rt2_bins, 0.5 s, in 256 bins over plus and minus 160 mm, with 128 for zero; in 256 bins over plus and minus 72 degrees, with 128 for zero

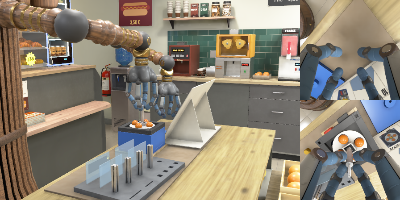R 647 -50 206, 0 0 -100, 100 -9 0, 26, tips 0 -23 179, 23 0 179, 0 23 179, -23 0 179. L 721 332 87, 0 0 -100, 27 96 -1, 54, tips 0 36 179, 37 0 179, 0 -37 179, -36 0 179. Base. Camera 890 -1460 493, -14 97 -18, 99 14 -1

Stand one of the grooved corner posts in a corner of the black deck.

0 128 128 128 128 128 218 221 128 128 128 128 128 128 128 128 128 128 128 128 128 128 128 128 128 128 185 128 128 128 128 128 128 128 128 128 128 128 128 128 128 128
